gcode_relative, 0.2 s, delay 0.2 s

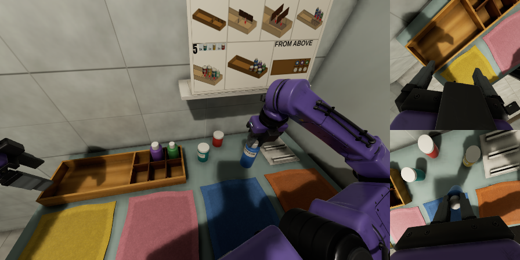R 337 -368 998, 19 -7 -98, -34 -94 0, 25. L 491 274 1013, 11 -23 -97, -90 -43 0, 94. Base. Head -25 42. Camera 126 -36 1357, 67 -31 -67, -42 -91 0

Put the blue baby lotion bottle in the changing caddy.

T1 G91 G1 X9.2 Y35.7 Z1.2 A-0.1 B0.1 C0.4 S19.3
